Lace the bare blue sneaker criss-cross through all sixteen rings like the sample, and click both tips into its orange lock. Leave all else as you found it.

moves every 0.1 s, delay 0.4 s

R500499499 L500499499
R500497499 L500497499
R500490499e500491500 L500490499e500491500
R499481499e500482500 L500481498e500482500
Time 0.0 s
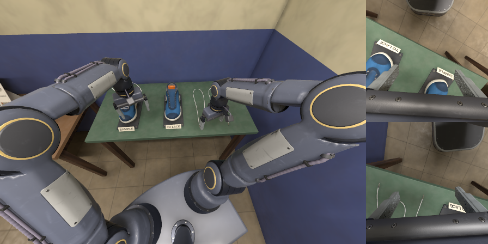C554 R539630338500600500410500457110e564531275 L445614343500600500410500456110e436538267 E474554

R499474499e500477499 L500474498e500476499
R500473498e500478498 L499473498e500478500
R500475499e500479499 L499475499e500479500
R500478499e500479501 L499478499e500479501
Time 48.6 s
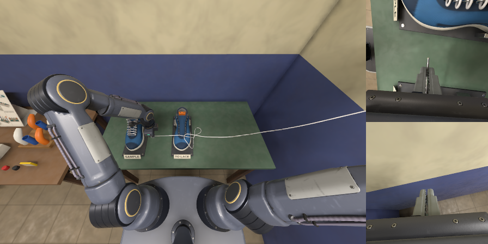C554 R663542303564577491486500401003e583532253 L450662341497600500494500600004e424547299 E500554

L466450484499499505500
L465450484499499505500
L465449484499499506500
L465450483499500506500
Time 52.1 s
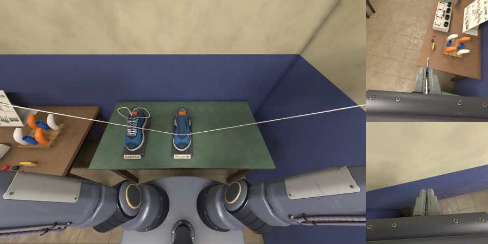C554 R661549306560579490482501402003e583532253 L350548307439578490480497598004e423531251 E500554

R483565518505511513500 L555518518509483491500
R483565519505511512500 L555518519509483492500
R483565519505512512500e516509517 L554518518509483491500
R483565519505511512500 L553518518509483491500
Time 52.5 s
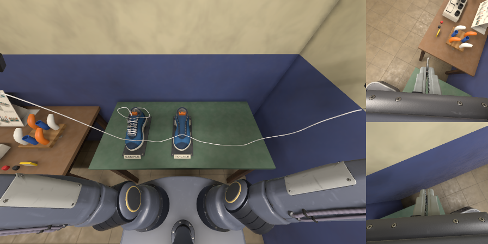C554 R653580315541590487464503407003e586533258 L375557316452587487454488588004e422531253 E500554

R484564518505511513500 L552517517509483491500
R483563519506511512500 L551517516509483492500
R483563518505511512500 L550517516509483492500
R482565519505511512500 L552517517509483492500
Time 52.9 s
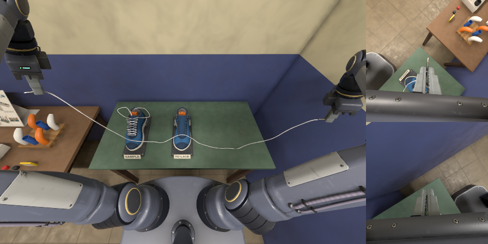C554 R646608323523597488449501414003e592538265 L397564324465593488433484572004e422532256 E500554

R483562518505511511500 L550516516509483492500
R480562516505513511500 L550517516509483492500
R477555510504516509500 L545519513508482493500
R473550503503519507500 L543523511507479493500
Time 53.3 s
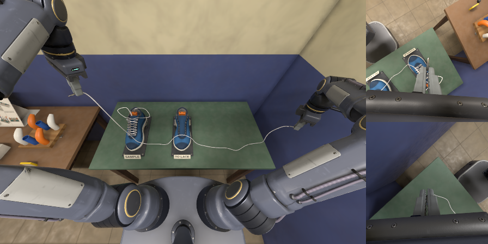C554 R639635331504600492436496423003e599545275 L419572332478597493416484552004e423532260 E500554

R469541496502523503500 L536527508506476495500
R464537489500527502500 L530532505505473496500
R460531483498530500500 L524537502504470497500
R459527480497532499500 L521540500502469497500
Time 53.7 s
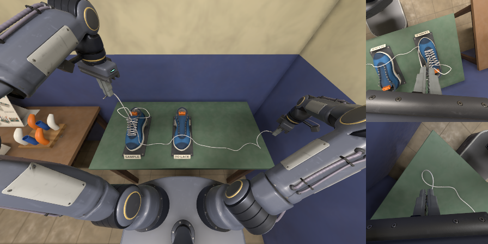C554 R630659336489599498421491439003e605554282 L438580338488599500404488526004e423532263 E500554

R458525479497532498500 L519540498501469498500
R457526479496533499500 L519541496501467498500
R458525480496533499500 L520541495502467498500
R458525481497532498500 L521541494502468498500
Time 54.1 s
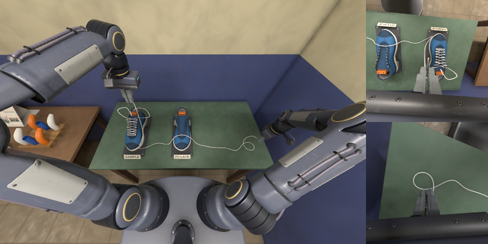C554 R617672331488599501405489471003e602553285 L449593339491600501401492491004e425532266 E500554

R456523483497531498500 L521542493501467498500e504504516
R455519487497528499500 L522542493501467498500
R455515492498525499500 L523542493502467498500
R455511496499521498500 L523540492502468498500
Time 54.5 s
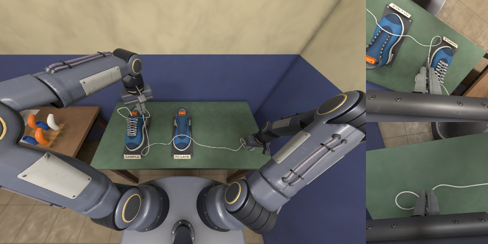C554 R600683323491600501402491518003e595553294 L457610338494600500415495447004e427533271 E500554

R453508499499519498500 L524541491502467498500
R453506502499517498500 L525540493501468499500
R453505503500516499500 L526538497502471501500
R453505503500515499500 L528537502502473503500
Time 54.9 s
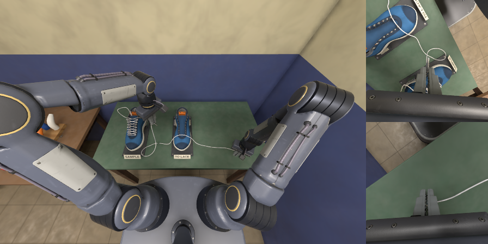C554 R581690319494600501416494554003e581555306 L467628336496600499448497415004e431534279 E500554

R452504502500515499500 L530534510502477507500
R452505503499516499500 L531531518502480510500
R454505503499516499500 L529527523502484512500
R456505503500515499500 L528526524502486513500
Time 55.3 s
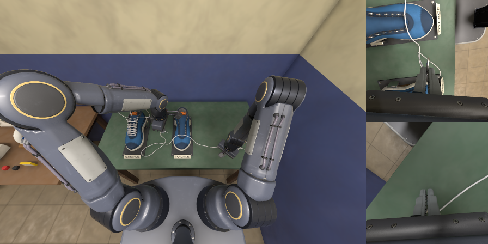C554 R560693320497600501434497575003e562557314 L479646334496600500494499400004e441537290 E500554

R472505501500509499500 L523524520501490512500
R489506500500503500517 L518523515501493509500e535528520
R499505500 L511521509501496505500
R500502499500500500500 L506518504
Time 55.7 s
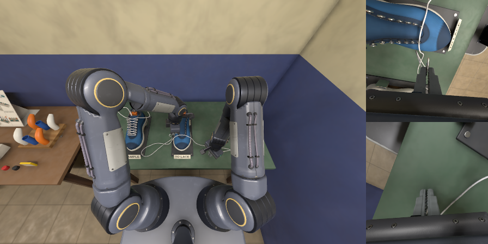C554 R540696321499600500452500588003e539559315 L491659343479598498519502402004e464547303 E500554

L502510500500499500500
hold
hold
hold
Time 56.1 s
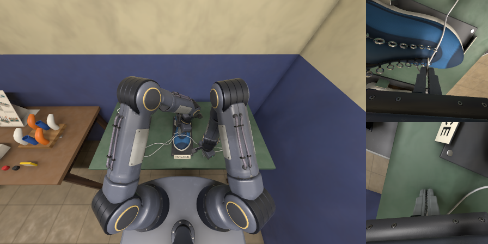C554 R537698322500600500455500589019e536561316 L497668348470595497525505403004e475556310 E500554

L500500499
hold
hold
hold
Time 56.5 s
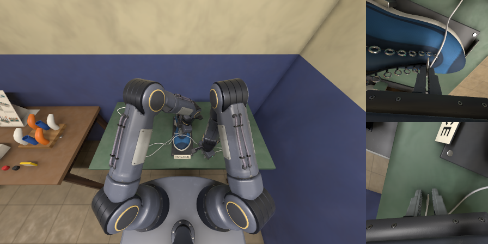C554 R537698322500600500455500589020e536561316 L497669348471596497526505404004e475557310 E500554

hold
hold
R501500500
R502500500
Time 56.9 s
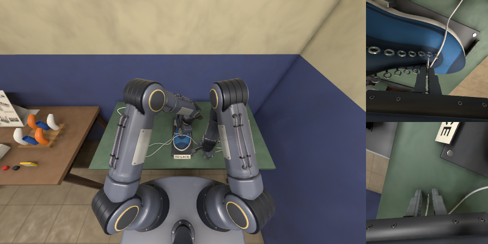C554 R537698322500600500455500589020e536561316 L497669348471596497526505404004e476557310 E500554

hold
R500499499
hold
hold
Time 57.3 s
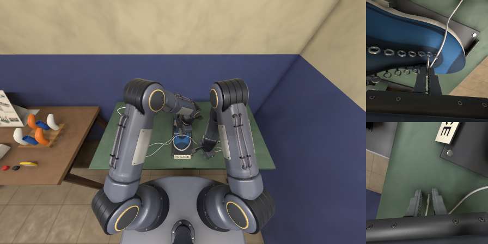C554 R538698322500600500455500589020e536561316 L497669348471596497526505404004e476557310 E500554

hold
R500498499
R500491499 L502499500
R501483499500498500494 L504500500
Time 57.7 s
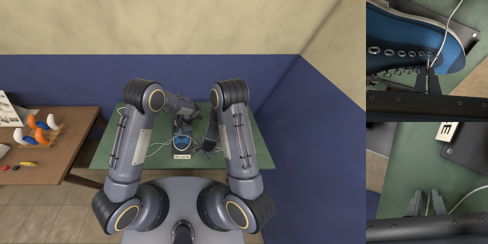C554 R538698322500600500455500589020e536561316 L497669348471596497526505404004e476557310 E500554

R508480499500488500500 L506501500
R516482500500478500500 L505501500
R520484500500472500500 L506501501500502498500
R520484500500471500500 L506502502500504496500
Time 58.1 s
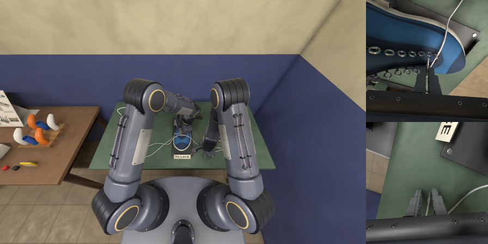C554 R538694322500600500454500589020e536558313 L498669348471596497526505404004e476557310 E500554

R520483500500470500500 L506502502501505495500
R521484500500471499500 L506502501501504496500
R521484500501471499500 L504501500
R519485500500473500500 L501500500500501499500
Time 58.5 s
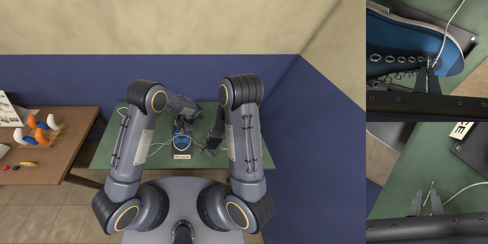C554 R545687322499600500425500566014e544551309 L500670349473596498523504403004e476558311 E500554

R512490500500483500500
hold
R499499499500499500500
hold
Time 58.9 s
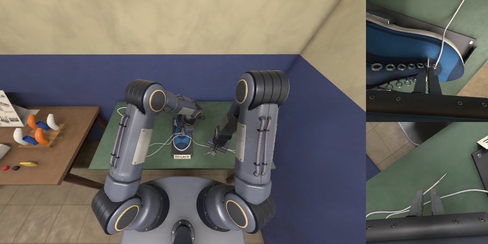C554 R553682322500600501406500535014e554546304 L502671349476597499520504402004e476558311 E500554

hold
hold
hold
hold
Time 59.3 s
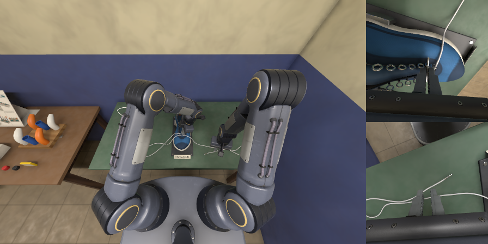C554 R555680322499600500403499525014e555545303 L502671349477597499520504402004e475558311 E500554

R500494503501491501500
R500489506501481502500 L499500498500500500510
R500486508502476502500 L499500498500500500509
R500487508502477502500 L499499499
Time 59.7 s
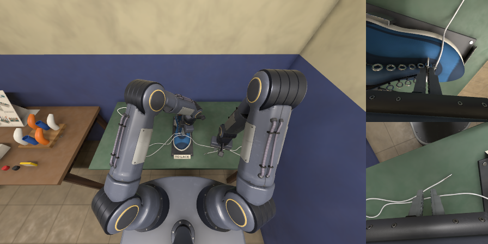C554 R555680322499600500403499525014e555545303 L502671349477597499520504402004e475558311 E500554

R500487509502477503500
R500487509502477503500
R500487508502477503500
R500486508502476503500
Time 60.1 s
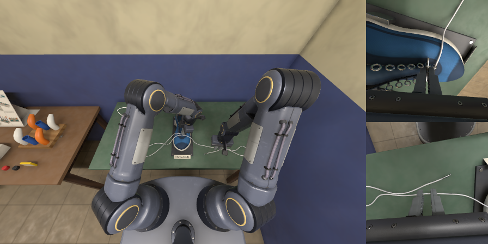C554 R555676325497600502400497499014e562543299 L502671349477597499520504402004e475558311 E500554

R500486509502476502500 L500496499
R498487509503476502500 L500492499
R495488510505475501500 L499487499
R493490511507475501500 L496485497499502499500
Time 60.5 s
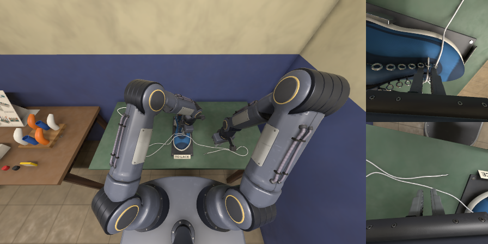C554 R555671329492600502406493466014e571541294 L502671349477597499520504402013e475558311 E500554

R490491513509474500500 L484483494498514496500
R488493514512474499500 L470482491497526493500
R483494515515472498500 L462481489497533491500e442478489
R481496515517472497500 L462482488497534491500
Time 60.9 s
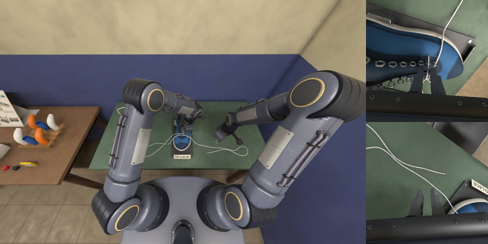C554 R554665334488599505427495432014e575541291 L501666349477597499519503402013e473555310 E500554

R478497516518473497500 L464484489497534492500
R475498515518475498500 L467485491497535493500
R472499513515478498500 L470488492497535495500
R469501511513482498500 L473491494497535496500
